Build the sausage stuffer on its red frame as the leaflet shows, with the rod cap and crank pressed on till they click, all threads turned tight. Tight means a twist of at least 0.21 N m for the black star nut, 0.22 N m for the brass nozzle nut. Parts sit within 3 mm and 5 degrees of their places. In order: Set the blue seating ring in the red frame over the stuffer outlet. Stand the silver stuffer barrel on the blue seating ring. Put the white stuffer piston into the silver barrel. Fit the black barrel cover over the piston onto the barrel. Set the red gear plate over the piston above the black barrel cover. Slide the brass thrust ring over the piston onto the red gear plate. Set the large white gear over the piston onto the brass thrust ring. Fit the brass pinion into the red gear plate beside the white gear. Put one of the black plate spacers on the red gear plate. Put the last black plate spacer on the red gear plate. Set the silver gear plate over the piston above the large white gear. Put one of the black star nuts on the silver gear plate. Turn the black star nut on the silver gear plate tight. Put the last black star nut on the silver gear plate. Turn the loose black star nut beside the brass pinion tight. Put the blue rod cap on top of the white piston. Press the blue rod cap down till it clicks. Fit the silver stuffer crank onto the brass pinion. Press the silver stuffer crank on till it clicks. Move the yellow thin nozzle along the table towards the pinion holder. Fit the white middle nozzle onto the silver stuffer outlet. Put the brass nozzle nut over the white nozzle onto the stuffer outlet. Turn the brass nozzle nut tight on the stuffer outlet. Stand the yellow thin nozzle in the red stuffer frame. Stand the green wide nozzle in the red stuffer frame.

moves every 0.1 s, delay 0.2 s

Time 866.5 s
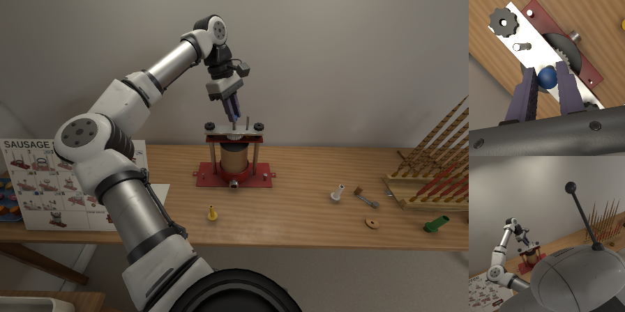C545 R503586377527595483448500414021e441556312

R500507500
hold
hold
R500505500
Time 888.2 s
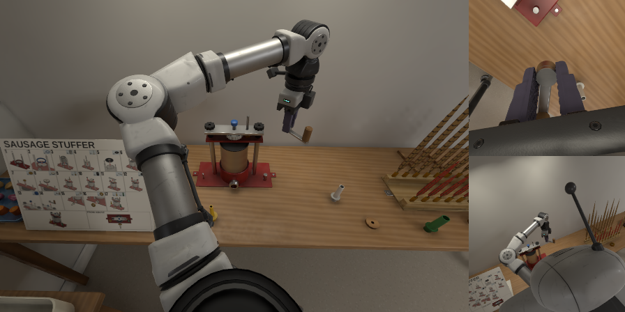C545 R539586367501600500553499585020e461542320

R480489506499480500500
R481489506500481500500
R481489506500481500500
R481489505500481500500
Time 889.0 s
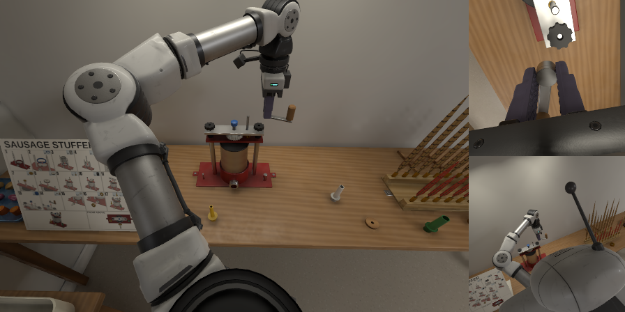C545 R524576372501600500498500600020e455535312

R485493504500485500500
R489497504500488500500
R494502502500493500500
R497506501500497500500
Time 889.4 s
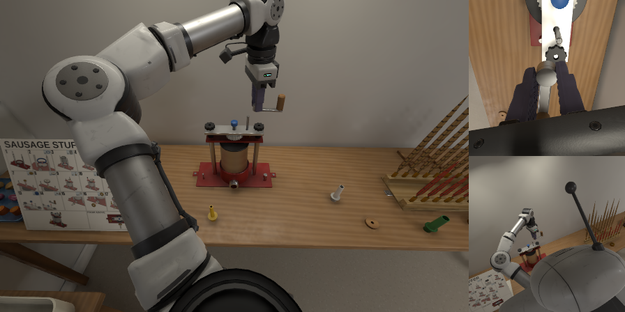C545 R517573374501600500474500597020e454532309

R499506500500499500500
hold
hold
R500499500
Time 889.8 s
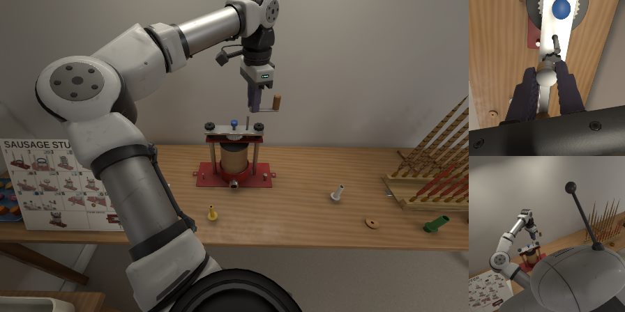C545 R515575375501600500469500595020e453533309

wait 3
R498503502
R495507505
R492511507
R492512507500500499500
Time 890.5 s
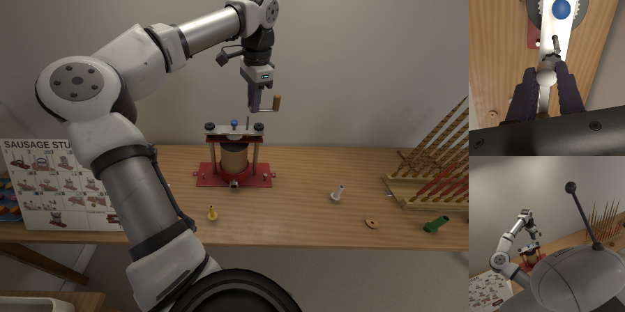C545 R515575375501600500469500595020e453533309

R495511505
R498509503
R500506501
R500505500
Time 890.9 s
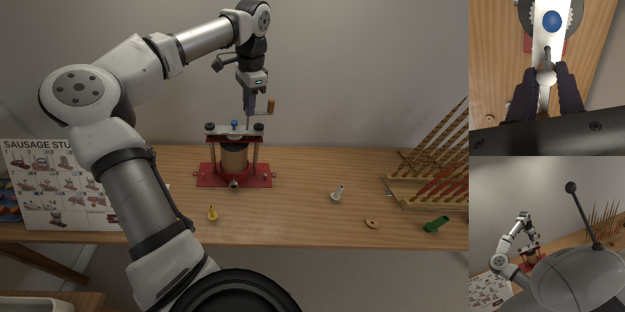C545 R512580378502600500469501595020e451535310

Re499504502
hold
hold
hold
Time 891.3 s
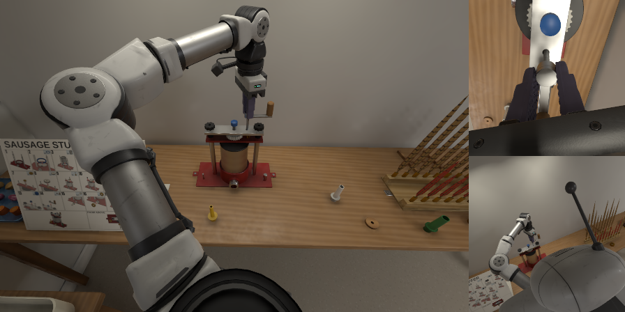C545 R512582378502600500469500595020e451537310

R500502500
R500505500
R500506500
R500504500
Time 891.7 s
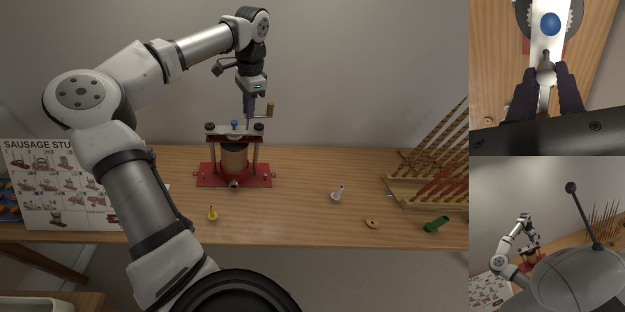C545 R512583378502600500469500595020e451537310

R500502500
R500502500
hold
hold
R500501500
R500500500500500500511
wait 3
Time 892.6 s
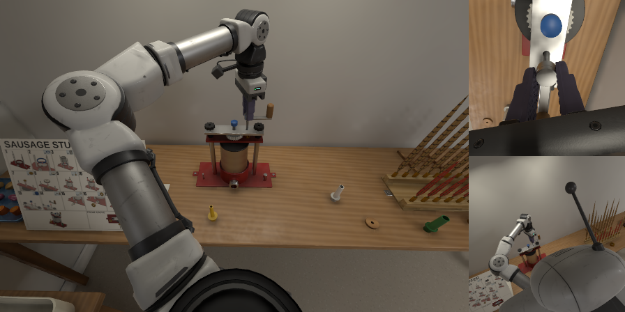C545 R512583378502600500469500595020e450537310

hold
hold
R500499500
R500495500
R500491500
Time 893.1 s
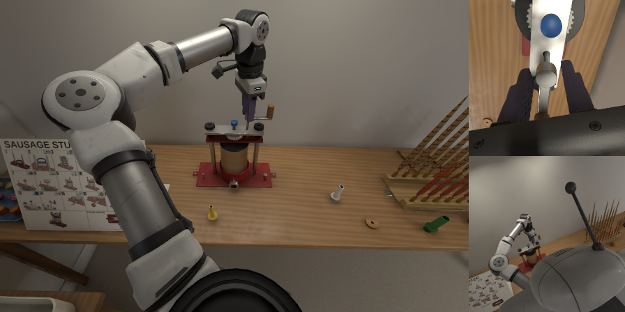C545 R512583378502600500469500595031e450537310

R500490500
R500492500
R500495500
hold
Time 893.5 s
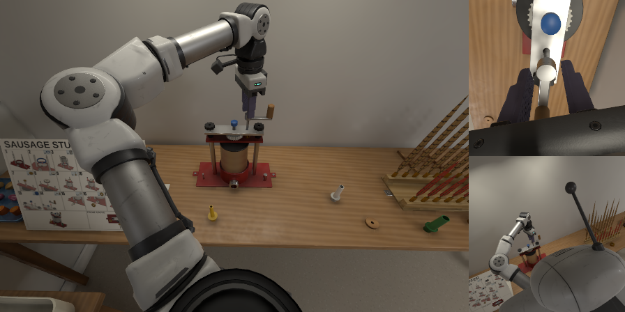C545 R512580378502600500469500595031e451536310

hold
R500500500500500500469
hold
hold
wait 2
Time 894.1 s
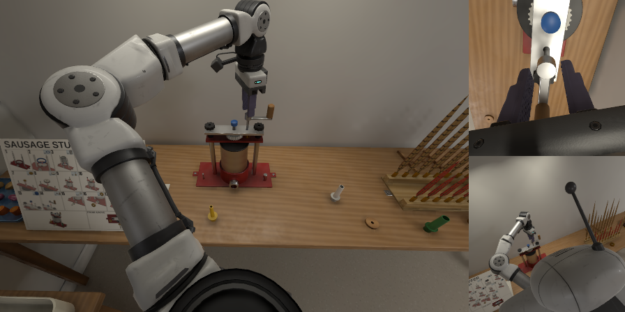C545 R512579378502600500469500595031e451536310

hold
hold
hold
R500501500
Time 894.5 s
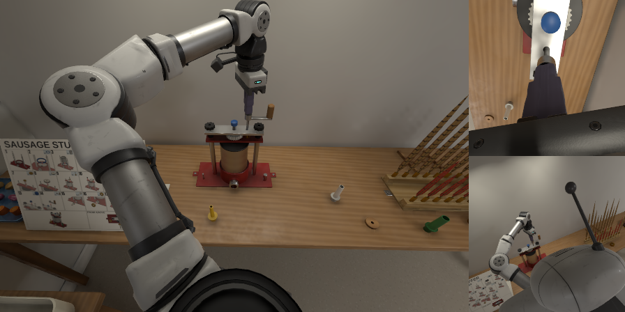C545 R512579378502600500469500595000e451536310

R500504500
R500507500
R500509500
R500511500
R500513501
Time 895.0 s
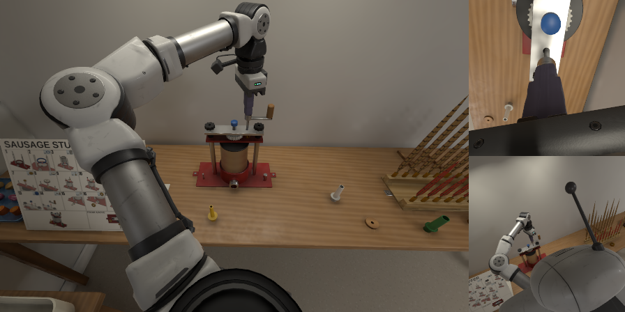C545 R512580378502600501469500595000e451536310

R500515501
hold
hold
hold
R501512501
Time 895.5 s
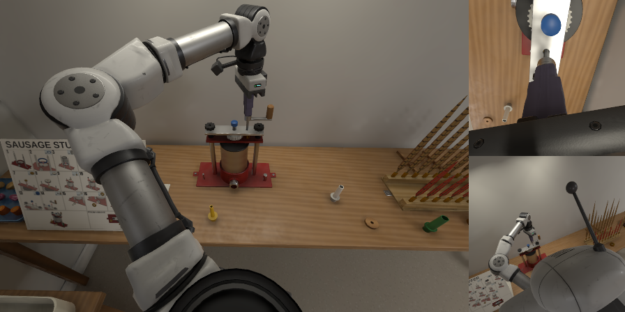C545 R512581378501600501469499595000e451536311

R501509501
R501504501
R501499500
R500497500
R500495500500500499531
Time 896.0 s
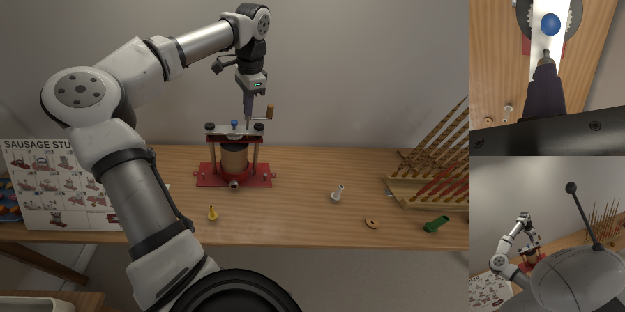C545 R512580378501600500469500595000e451536310

hold
hold
hold
hold
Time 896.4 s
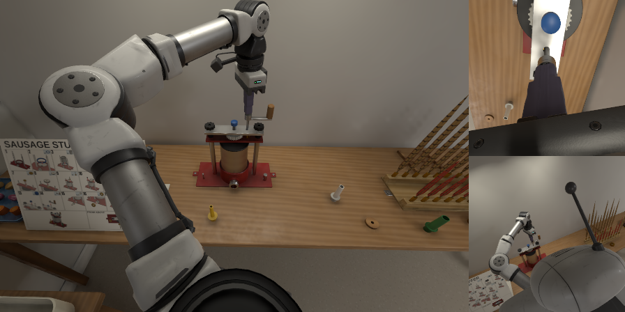C545 R512579378502600500469500595003e451536310

hold
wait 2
R500501500
R500505500
R500509500
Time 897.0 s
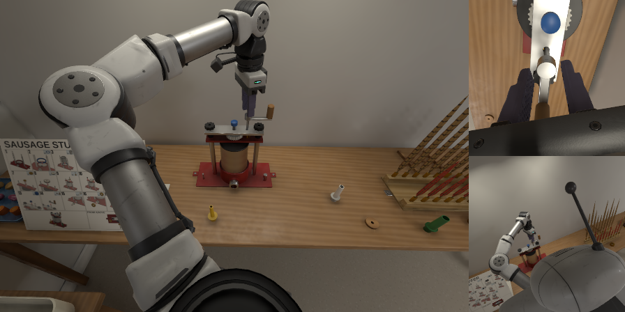C545 R512579378502600500469500595031e451536310

R500510500
R500508500
R500505500
hold
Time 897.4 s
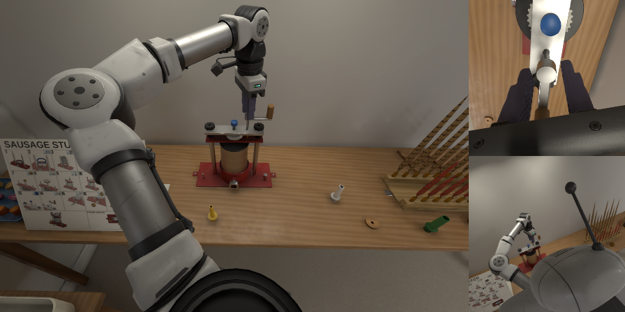C545 R512582378502600500469500595031e450537310

hold
R500500500500500500469
hold
hold
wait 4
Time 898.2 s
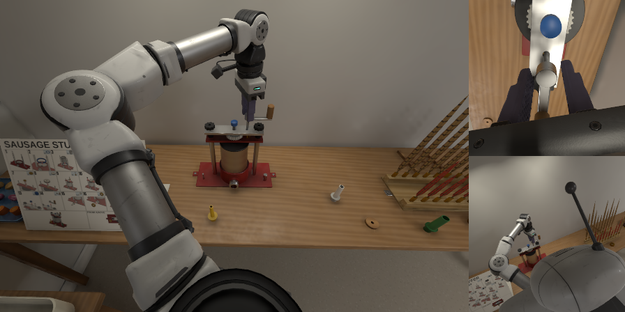C545 R512583378502600500469500595031e450537310

hold
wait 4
R500498500
R500496500
R500495500
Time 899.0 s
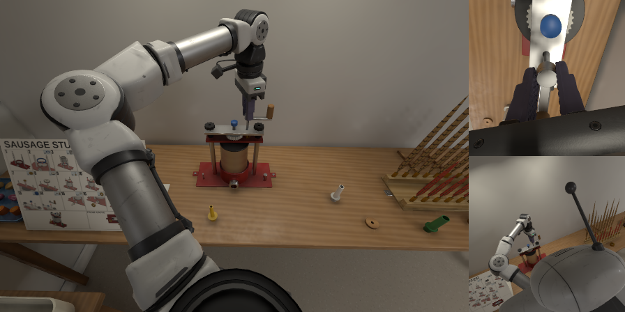C545 R512583378502600500469500595020e450537310

R500496500
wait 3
R500499500
R500500500
R500502500
R500503500500500500514
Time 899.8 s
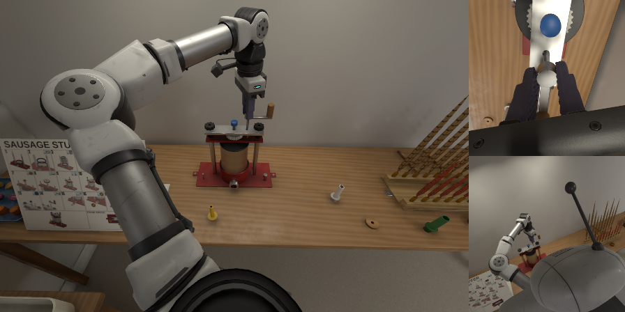C545 R512582378502600500469501595020e451537310

hold
hold
hold
hold
hold
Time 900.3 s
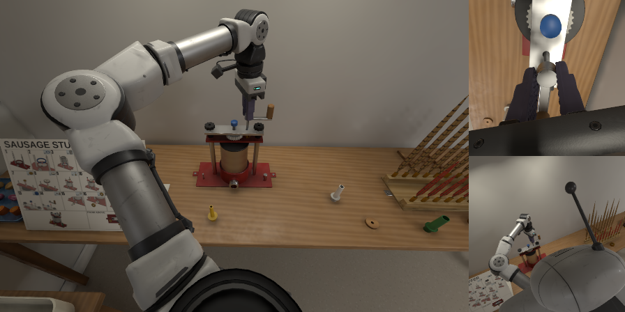C545 R512583378502600500469501595020e450537310

hold
hold
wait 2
R500496500
R500490500
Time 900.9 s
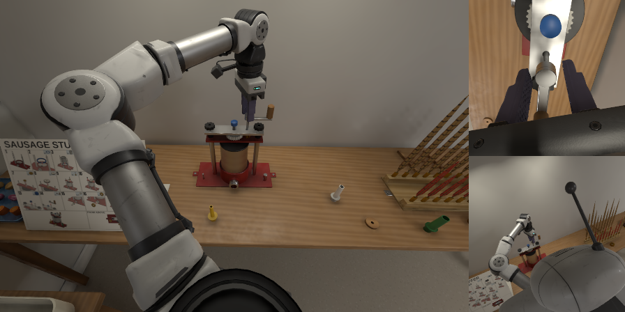C545 R512583378502600500469501595034e450537310

R500480500
R500473499
R500472500
R500477500500500501496
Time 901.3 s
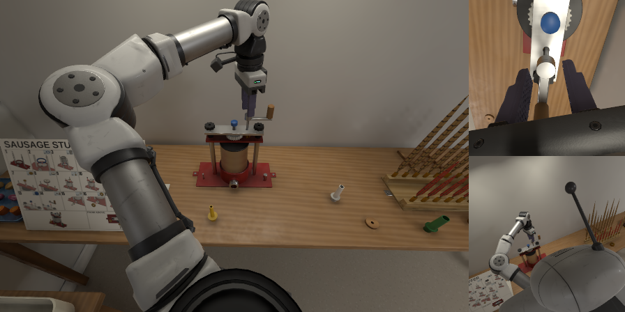C545 R512576378502600500469501595034e452534310

R500485500
R500491500
R500496500
hold
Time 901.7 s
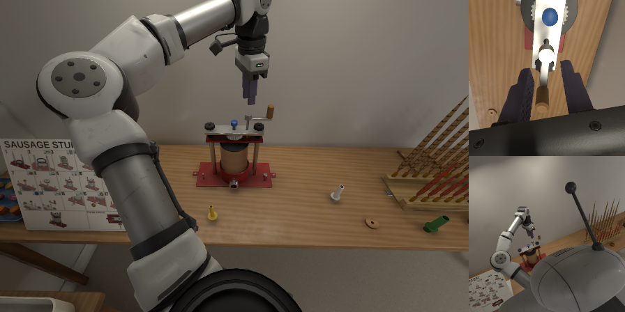C545 R512569378502600500469500595030e454531309

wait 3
B498498500
B491492500
B480484499
B470475499
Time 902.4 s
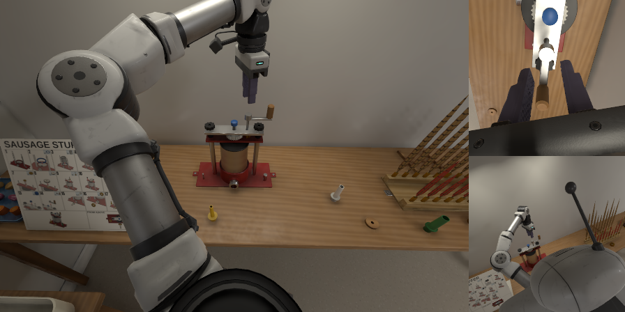C545 R512568378502600500469500595030e456531308

B462468499
B457464499
B454462498
B454462498
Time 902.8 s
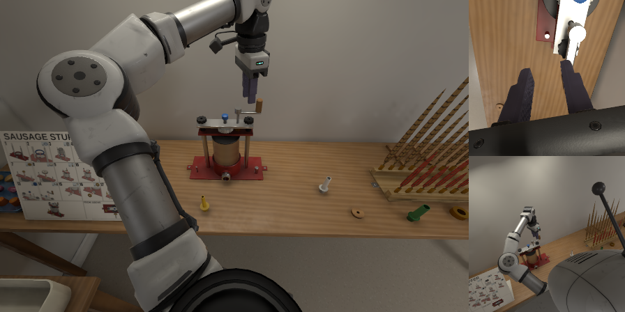C545 R512568378502600500469500595030e457531307

B456464498
B461468499
B469474499
B478482499
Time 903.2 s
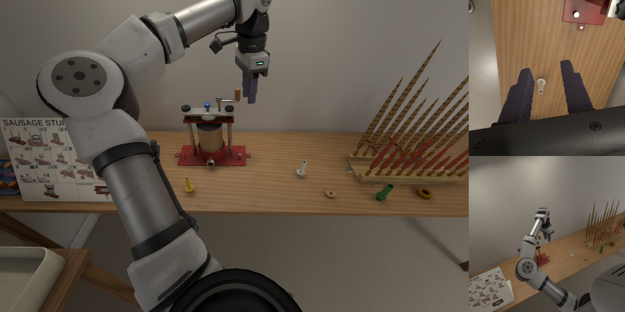C545 R512568378501600500469500595030e456531307

B489491499
hold
hold
hold
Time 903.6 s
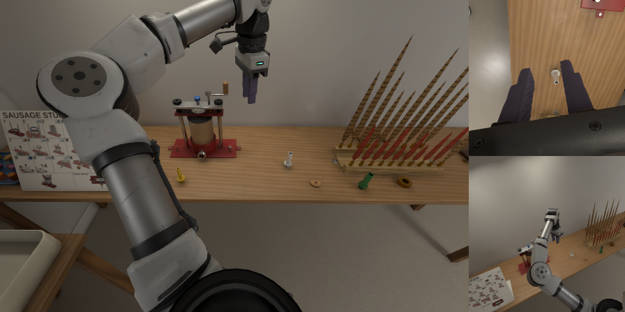C545 R512568378501600500469500595030e454531309

hold
hold
hold
hold
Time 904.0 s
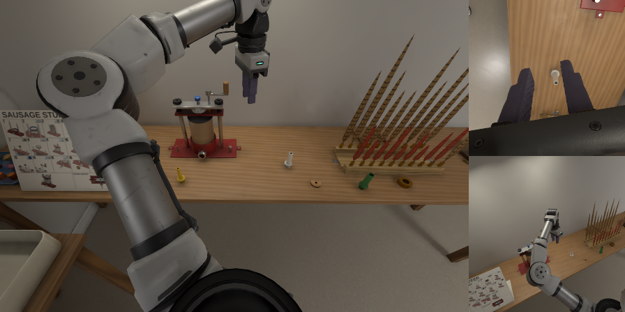C545 R512568378501600500469500595030e455531309

R498497500
R495495499e497505502
R489502498e489513502
R482514498e482516497
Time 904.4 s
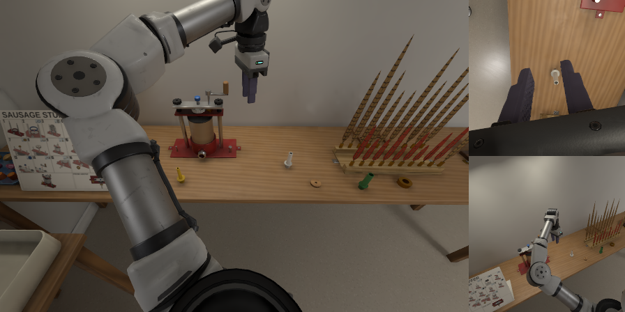C545 R511567378501600500469500595030e454531309

R472526497500501500500e476516491
R466533495e472517486
R463537495500501500500e471518484
R463537495500501500500e472520484
